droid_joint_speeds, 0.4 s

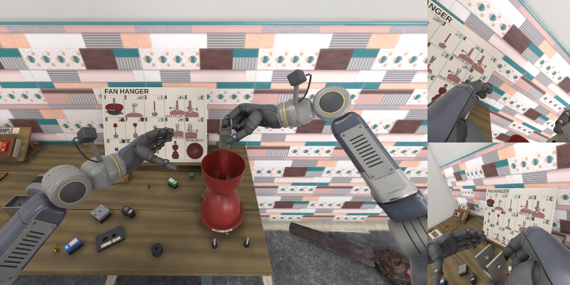R joints 36 74 -51 84 102 -69 31, 527 -30 1105, -31 75 -59, 90 43 8, 11, tips 15 29 124, 15 67 125, 7 45 63, -10 43 56, -22 41 51. L joints 66 56 -72 113 73 -37 73, 526 104 1065, 20 -96 -21, -98 -21 -1, 96, tips 15 30 112, 21 -123 113, 4 -124 114, -12 -124 111, -29 -119 90. Torso joints 501. Base. Head 0 36. Camera 121 1 1378, 81 0 -59, 0 -100 0

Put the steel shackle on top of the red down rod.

[-0.01, 0.04, -0.01, 0.00, -0.04, -0.01, 0.00, 1.00, 0.000, 0.000, 0.000, 0.000, 0.000, 0.000, 0.000, 0.000, 0.000, 0.000, 0.000, 0.000, 0.000, 0.000, 0.000, 0.00, 0.00, 0.00, 0.00, 0.00, 0.00, 0.00, 0.00, 0.000, 0.000, 0.000, 0.000, 0.000, 0.000, 0.000, 0.000, 0.000, 0.000, 0.000, 0.000, 0.000, 0.000, 0.000, 0.000, 0.000, 0.000, 0.000, 0.00, 0.00]
